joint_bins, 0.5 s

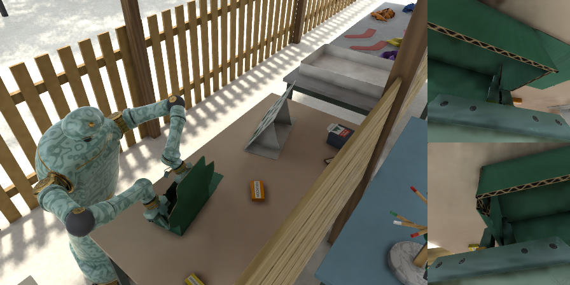R joints 129 27 -115 117 -135 84 -103, 574 -107 41, 48 -5 -87, 12 99 1, 15. L joints 130 30 -117 114 -138 77 -109, 609 117 48, 56 -1 -83, 1 100 0, 2. Torso joints 141. Base. Camera 1064 -776 1178, -28 71 -65, 94 35 -3

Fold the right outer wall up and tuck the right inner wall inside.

127 129 127 129 126 127 130 34 128 128 128 128 128 128 128 0 128 128 128 128
